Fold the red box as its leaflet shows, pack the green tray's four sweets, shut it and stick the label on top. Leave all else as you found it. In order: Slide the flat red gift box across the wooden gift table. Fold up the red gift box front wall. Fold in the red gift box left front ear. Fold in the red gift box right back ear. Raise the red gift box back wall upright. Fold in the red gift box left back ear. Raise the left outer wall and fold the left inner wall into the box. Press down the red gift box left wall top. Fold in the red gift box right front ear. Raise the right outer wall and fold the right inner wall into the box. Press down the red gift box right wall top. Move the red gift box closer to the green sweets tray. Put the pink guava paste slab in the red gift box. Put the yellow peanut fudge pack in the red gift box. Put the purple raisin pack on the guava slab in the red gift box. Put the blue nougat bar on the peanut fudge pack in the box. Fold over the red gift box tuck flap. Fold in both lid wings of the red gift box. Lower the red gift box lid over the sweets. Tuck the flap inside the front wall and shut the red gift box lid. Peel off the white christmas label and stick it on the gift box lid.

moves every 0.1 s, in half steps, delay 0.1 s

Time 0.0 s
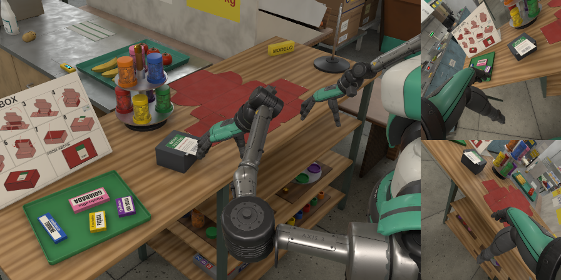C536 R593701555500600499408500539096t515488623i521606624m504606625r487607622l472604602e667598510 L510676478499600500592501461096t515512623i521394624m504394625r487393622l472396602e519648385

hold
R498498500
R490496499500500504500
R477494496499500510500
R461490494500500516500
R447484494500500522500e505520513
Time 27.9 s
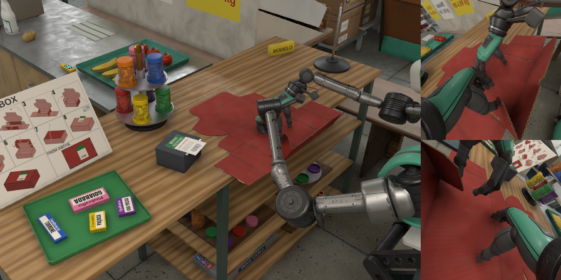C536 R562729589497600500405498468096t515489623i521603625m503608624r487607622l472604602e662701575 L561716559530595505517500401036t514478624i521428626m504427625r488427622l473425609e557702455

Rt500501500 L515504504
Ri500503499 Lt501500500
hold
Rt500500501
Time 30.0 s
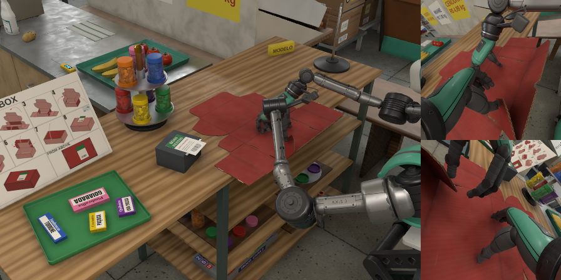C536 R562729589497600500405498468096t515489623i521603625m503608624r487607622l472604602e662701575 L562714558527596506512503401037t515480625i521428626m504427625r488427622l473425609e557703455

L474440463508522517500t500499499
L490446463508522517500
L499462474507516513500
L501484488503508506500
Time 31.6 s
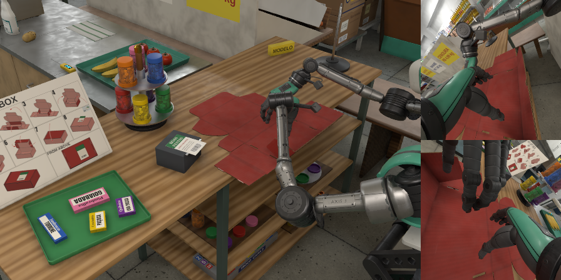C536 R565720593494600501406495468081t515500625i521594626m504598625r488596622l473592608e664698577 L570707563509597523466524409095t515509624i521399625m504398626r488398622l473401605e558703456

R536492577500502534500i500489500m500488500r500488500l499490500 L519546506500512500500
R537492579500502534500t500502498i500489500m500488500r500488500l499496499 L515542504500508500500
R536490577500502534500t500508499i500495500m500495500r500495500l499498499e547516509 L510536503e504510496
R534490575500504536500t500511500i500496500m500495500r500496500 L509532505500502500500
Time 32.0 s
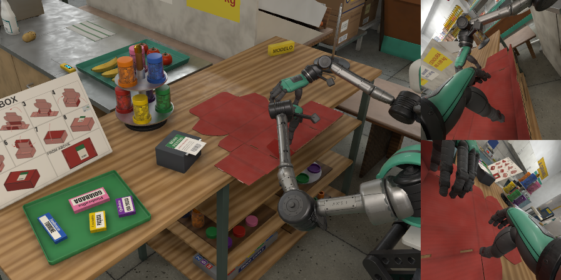C536 R571718610470595500409471469061t515505624i521580625m504582625r488581622l472581609e674703580 L574717565510597522459524412096t515510624i521397625m504396625r488396622l473399604e560707457

R534488577498506536500t500504500i500497500m500498500l500499500 L507528505
R534486575498506534500t501514499i500490499m500493499r500498500 L505526508
R534486571498506534500t500503500i500499500m500498500 L505526508
R529490561497504532500t500510499i500497500m500497500 L505526506
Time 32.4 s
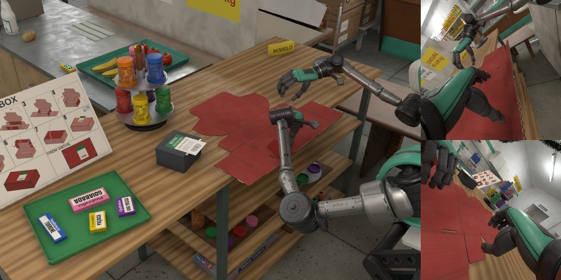C536 R578715627446584500419448473042t515518624i521573625m504577625r488579622l472580609e681706581 L575723566510597522458524412096t515510623i521397625m504396625r488396622l473399604e561709456

R519496544497504525500t499497500i500504500m500502500 L503524506
R509508527496504517500m500501500 L503522506
R506530515497506512500 L502520504
R505544512497508510500 L502516504
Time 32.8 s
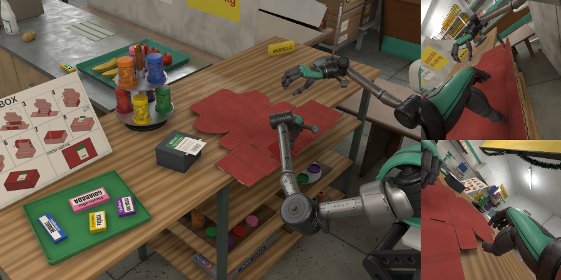C536 R581715635432573500429433477045t515517624i521577625m504577625r488579622l472580609e681707580 L576728567510597522458524412096t515511623i521397625m504396625r488396622l473399604e562711457

R501540508499506506500 L502510504t501498501
R492528501500504502500
R473514489 L500500500t501497501
R457508474
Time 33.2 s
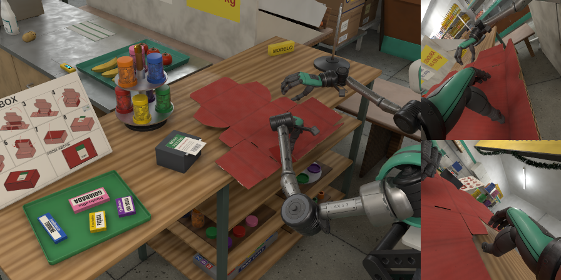C536 R580722637429570502431431481046t514516624i521577625m504577625r488579622l472580609e680711577 L576729568510597521458524412096t515511623i521397625m504396625r488396622l473399604e563712457

R457504470
R465502476 Lt500497501
R480500486
Rt501500500
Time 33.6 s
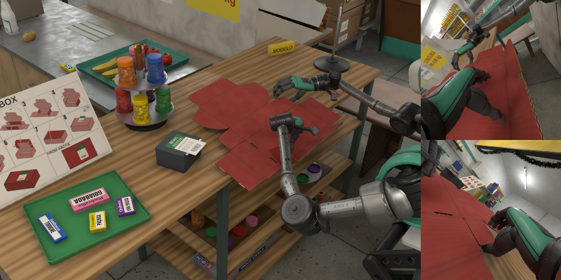C536 R572723631429570502431431481047t514516624i521577625m504577625r488579622l472580609e676712575 L576729568510597522458524412096t516510624i521397625m504396625r488396622l473399604e563712457

hold
Rt502500500
Rt502500501
hold
Rt502501501 L502500498
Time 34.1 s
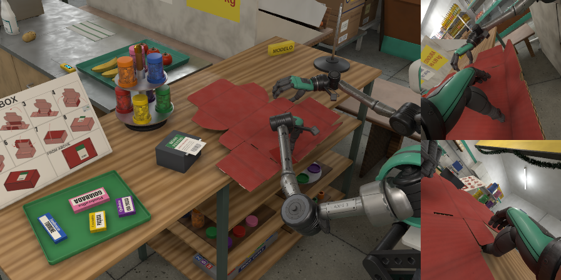C536 R572723631429570502431431481048t514515624i521577625m504577625r488579622l472580609e676713575 L576729568510597522458524412096t515509624i521397625m504396625r488396622l473399604e563712457

Lt499499500
hold
hold
L500500500
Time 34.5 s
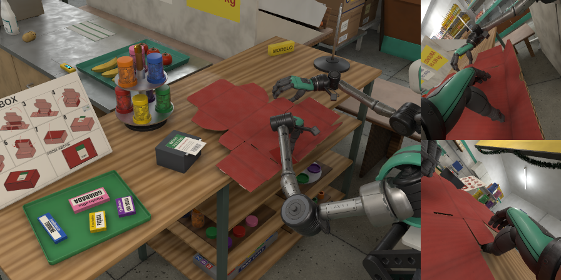C536 R572723631429570502431431481047t515515625i521577625m504577625r488579622l472580609e676713575 L576729568510597522458524412096t515509624i521397625m504396625r488396622l473399604e563712457

Rt501501499 Lt500499500
Rt500501499i500496500m500495500r500495500l500494500 L498494502500496500500
R500502500 L494484505496486500500
Ri500496500m500495500r500495500l500494500 L491476509490476503500
R502502500i500496500m500495500r500495500l500494500 L487474513488470505500t500501500
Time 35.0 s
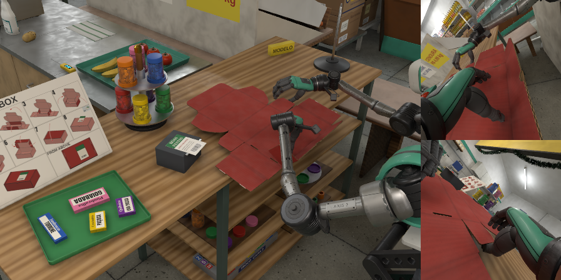C536 R572723631429570502431431481043t515516624i521574625m504574625r488575622l472575609e676713575 L576728568509597521463523410096t515509624i521397625m504396625r488396622l473399604e562711457

R504502500i500496500m500496500r500495500l500494500 L485476514486466503500
R506502499502498500500i500496500m500495500r500495500l500495500 L485486514486464503500
R506502499i500497500m500496500r500495500l501495500 L484494516486464503500
R504504500502498502500i500497500m500495500r500495500l501495500 L482502518486466501500
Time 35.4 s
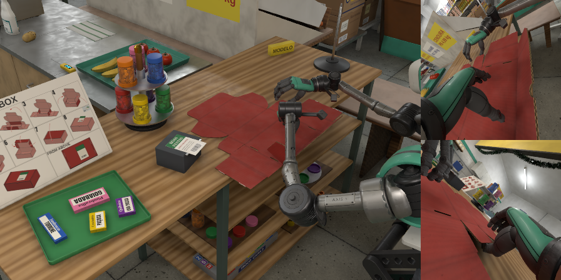C536 R572724631429570502431431480038t515516624i521569625m504568625r488569622l472568609e676713575 L572723571502599512486512402096t515510624i521397625m504396625r488396622l473399604e561706462

R504504500t500499500i500497500m500495500r500495500l500495500 L482510518486468499500
R504506500i500497500m500495500r500495500l500495500 L484514516488470501500
R504506502502498500500i500497500m500495500r500495500l500495500 L489520509490476501500
R504506500i500496500m500495500r500495500l500495500 L494526505494486501500
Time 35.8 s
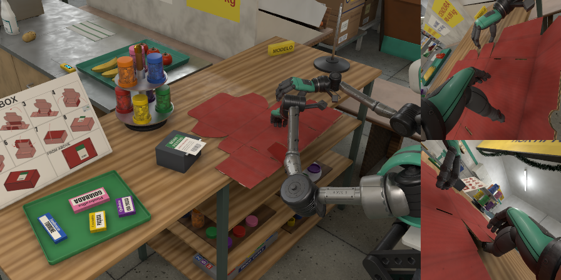C536 R573724631428570502432430479031t515518624i521566625m504562625r488563622l472562609e676713575 L568725574500600502510502401096t515510624i521397625m504396625r488396622l473399604e563704469

R502504498504496500500m500495500r500495500l500495500 L498530502496492500500
R502504498504496502500t500496501i500496500m500495500r500495500l500495500 L500526502
R499504494506496501500i500496500m500495500r500494500l500496500 L500526500
R495502490508494499500i501496500m500495500r500495500
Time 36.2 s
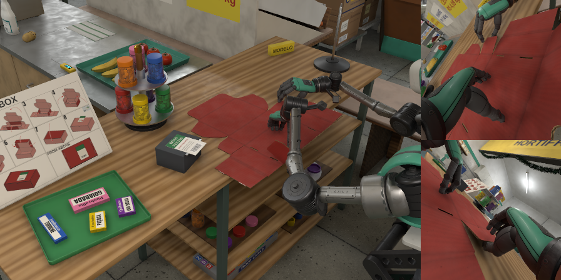C536 R574725631428569502433430475024t514520624i521561625m504556625r488556622l472556609e676713575 L567729575499600501518501402096t515510624i521397625m504397625r488396622l473399604e564704470

R489500489508492497500i501496500
R485496488508490495500i500496500m500498500 L498522498492500497500
R482492486511488489500i500496500
R480486486514486480500i500496500 Lm500498502
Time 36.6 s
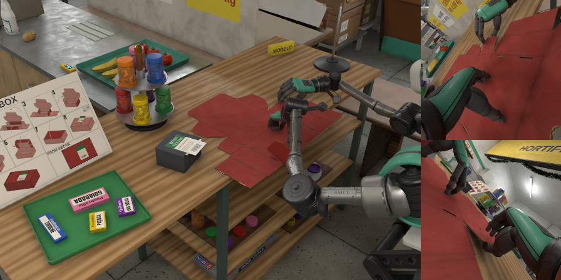C536 R573724628429570503433434467023t512516624i521556625m504551625r488551622l472553609e675712575 L568729575499600502518502402096t515510624i521397625m504397624r488396622l473399604e564705469

R482484486515486474500i500496500 L500524498
R485486488517486472500t502512499i500499499m500499499r500496500l500496500
R487488487521488472500t502521498i499496498m500497499
R485488488523488471500t503528494i499493496m500495497
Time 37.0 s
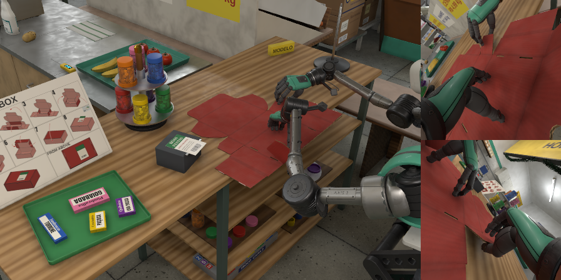C536 R570722625442581505427451452020t514516624i521552625m504550625r488550622l472552609e671704578 L567729575499600502518502402096t515510624i521397625m504397625r488396622l473399604e564705469

R487490487523490471500t503526492i499490495m500494497 Lm500498502
R486490485525492471500r501497498e489466509
R488490483525492473500t502520494i499492498m501491497r501495497 Lm500497502
R492490483525492473500
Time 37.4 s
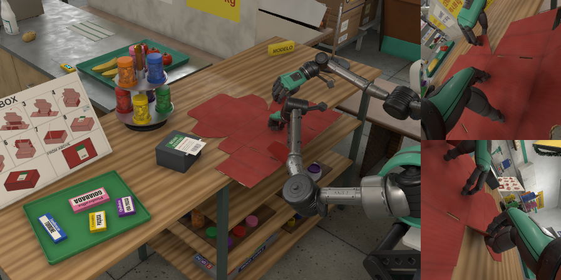C536 R568720622459589518424477440000t515533622i520546622m503548624r488548622l472549609e668697580 L567729575499600502518502402096t515510624i521397625m504397625r488396622l473399604e564705469

R494492481526492475500t503521493i500490497m502491496r501496498
R498492480526492479500t503523492i500488496r501497499 Lt501499500m499497501
R504494479525492485500r500498499 Lm499497501
R510496481519492494500t502524491
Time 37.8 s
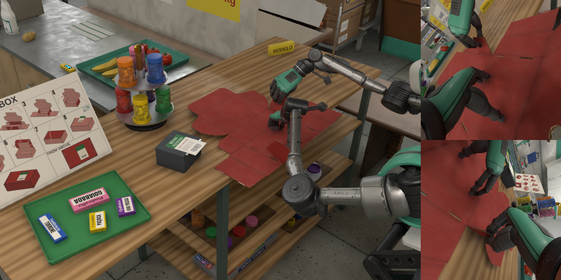C536 R567718618473590534426503433000t516532623i523545624m507546625r488546621l472549609e665693581 L567729575499600503518503402096t515510624i521397625m504397626r488396622l473399604e564705469

R516496482517490504500
R520494482515490512500 Lt501499500
R524494479518490516500 Lt501497500m498496501
R526496477518488518500 Lt501496501
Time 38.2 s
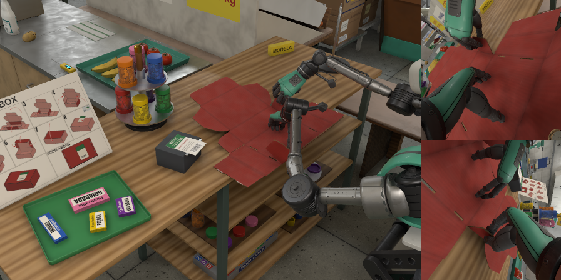C536 R570716615468583545430512429000t516533624i523546624m507545624r488545620l472549609e673697582 L568729575499600503518503402096t515510623i521397625m505397626r488396622l473399604e564705469

R528500475516488518500i496487494m498494497
R528504475514486519500 Lm497495500
R527510473510486519500
R529514473506486519500
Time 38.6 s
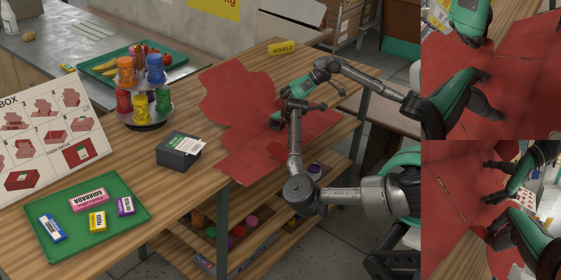C536 R575715610453571552435512425000t516533624i522546624m506544624r488545620l472549609e686704583 L568729575499600503518503402095t516507624i521397625m505397626r488396622l473399604e564705469

R528518475502486516500
R520518482499490512500t504524490m499496498 Lm497496501
R513516489499494508500
Lt501499500m497496501
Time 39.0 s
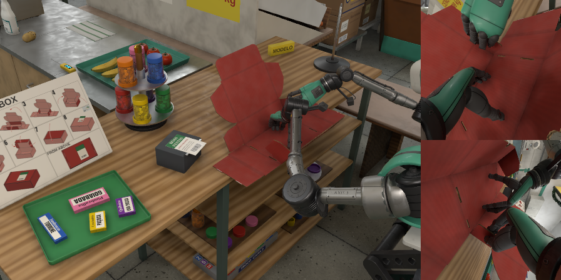C536 R580716605439562550441507420000t515533624i522546624m505544624r488545620l472549609e697709581 L568729575499600502518502402095t515507624i521397625m505396625r488396622l473399604e564705469

hold
Ri497486493m500497498
Lm496496501
R497510492496496498500t504520493i498488495m500498500
R492512479492490501500t504516494i498490495m500499500
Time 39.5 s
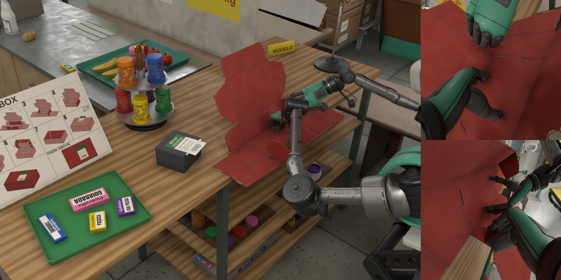C536 R580717604437560550442506419000t515533623i522546624m504545624r488545620l472549609e699710581 L568729575499600502517502402095t515507624i521397625m504396625r488396622l473399604e564705469

R491516469490484501500t504514495m500499500
R492518465490482499500t504513496i501492497r500501501 Lm497496500
R495518468489482495500t504515496i502495498m501499499
R500518478487486487500t505517496i501497498
